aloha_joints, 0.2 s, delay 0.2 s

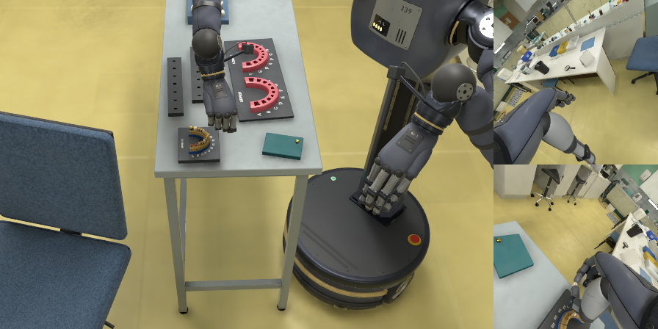R joints 96 55 -117 105 108 -34 -31, 502 -182 102, 0 0 -100, 39 92 0, 0, tips 17 35 106, 19 56 108, 6 43 70, -10 41 63, -21 40 57. L joints 60 48 -24 112 56 -108 34, 534 297 334, 0 0 -100, -100 0 0, 96, tips 15 12 123, 21 -106 124, 4 -106 125, -13 -107 122, -28 -104 102. Torso joints 742. Base. Camera 1223 611 1178, -47 -46 -75, -73 69 3
[1.055, 0.842, -0.418, 1.957, 0.975, -1.886, 0.594, 1.00, 0.015, 0.012, 0.123, 0.021, -0.106, 0.124, 0.004, -0.106, 0.125, -0.013, -0.107, 0.122, -0.028, -0.104, 0.102, 1.683, 0.968, -2.048, 1.830, 1.880, -0.588, -0.543, 0.00, 0.017, 0.035, 0.106, 0.019, 0.056, 0.108, 0.006, 0.043, 0.070, -0.010, 0.041, 0.063, -0.021, 0.040, 0.057, 0.742, 0.000, 0.000, 0.000]

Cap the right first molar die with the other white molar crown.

[1.043, 0.845, -0.418, 1.961, 0.972, -1.877, 0.595, 1.00, 0.015, 0.012, 0.123, 0.021, -0.106, 0.124, 0.004, -0.106, 0.125, -0.013, -0.107, 0.122, -0.028, -0.104, 0.102, 1.554, 0.921, -1.938, 1.536, 2.077, -0.688, -0.850, 0.00, 0.017, 0.036, 0.105, 0.019, 0.055, 0.107, 0.006, 0.044, 0.070, -0.010, 0.040, 0.062, -0.021, 0.040, 0.057, 0.746, 0.000, 0.000, 0.000]
